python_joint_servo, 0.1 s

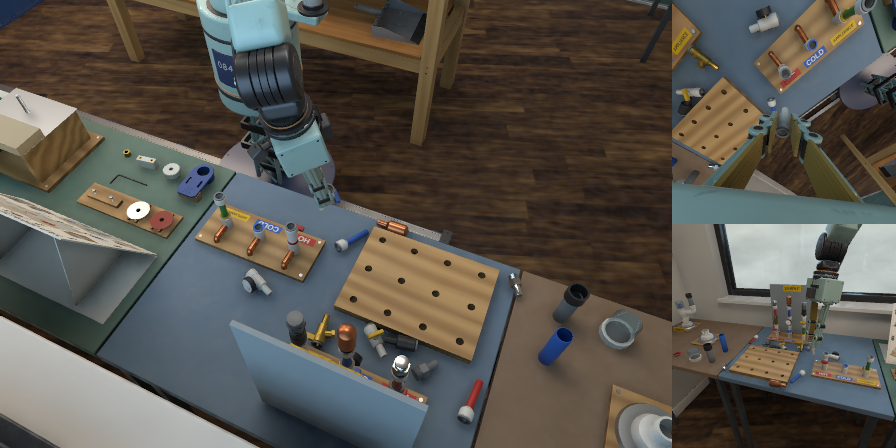R joints -38 41 99 17 48 -106, 578 527 193, -23 9 -97, -73 -67 11, 23. Torso joints 162. Base. Camera 1169 853 977, -54 -27 -80, -42 91 -2
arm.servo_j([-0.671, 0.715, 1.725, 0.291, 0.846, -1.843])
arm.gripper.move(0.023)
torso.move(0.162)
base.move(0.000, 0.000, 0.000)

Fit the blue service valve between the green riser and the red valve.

arm.servo_j([-0.598, 0.735, 1.696, 0.283, 0.938, -2.131])
arm.gripper.move(0.001)
